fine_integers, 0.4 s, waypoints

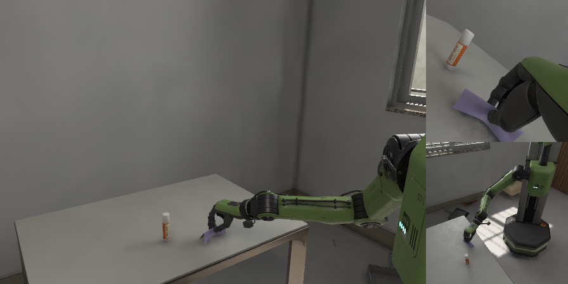R 531 -464 513, 41 -18 -89, 80 -39 45, 0, tips 16 39 123, 24 55 125, 6 52 125, -10 41 61. Camera 351 538 1101, 18 -94 -27, -98 -19 1
53108,-46354,51276,23118,14556,3686,0,1574,3893,12306,2370,5515,12507,612,5198,12450,-997,4131,6062

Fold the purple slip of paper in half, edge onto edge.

53060,-46756,50840,20510,16803,5558,46,1569,3936,12297,2369,5500,12504,610,5166,12441,-995,4132,6119
